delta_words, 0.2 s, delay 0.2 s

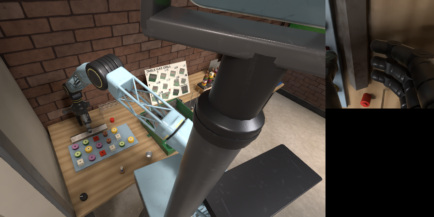R -461 898 771, 9 99 -12, -58 15 80, 63, tips 0 -92 175, 30 -6 165, 0 -6 166, -30 -5 166. Base. Camera 947, 6 68 73, 100 -9 0

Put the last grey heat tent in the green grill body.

R down 33 tipaway 0 open 1i500500500m500500500r500500500 B500500500
